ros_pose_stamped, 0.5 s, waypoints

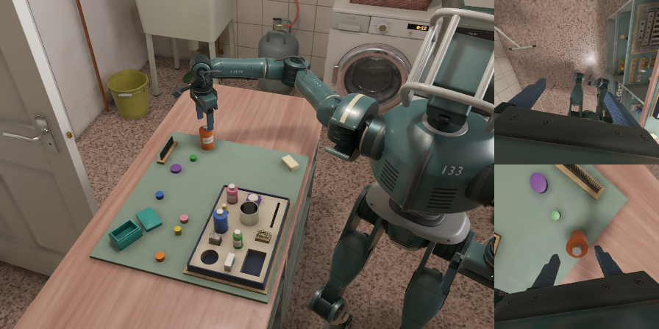R 85 -711 125, 1 0 -100, -39 -92 -1, 66. L 363 206 278, 0 0 -100, 0 -100 0, 110. Base. Camera 962 113 1024, -59 -44 -68, -59 81 -1
right_pose: {position: {x: 0.0855, y: -0.7108, z: 0.1251}, orientation: {x: -0.980, y: 0.199, z: -0.003, w: 0.002}}
right_gripper: {position: 0.0658}
left_pose: {position: {x: 0.3625, y: 0.2056, z: 0.2781}, orientation: {x: 1.000, y: 0.000, z: 0.000, w: 0.000}}
left_gripper: {position: 0.1100}
base: {forward: 0.0000, left: 0.0000, turn_left: 0.000}

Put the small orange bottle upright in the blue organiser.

right_pose: {position: {x: 0.0853, y: -0.7115, z: 0.0804}, orientation: {x: -0.980, y: 0.199, z: -0.002, w: 0.001}}
left_pose: {position: {x: 0.3625, y: 0.2057, z: 0.2782}, orientation: {x: 1.000, y: 0.000, z: 0.000, w: 0.000}}
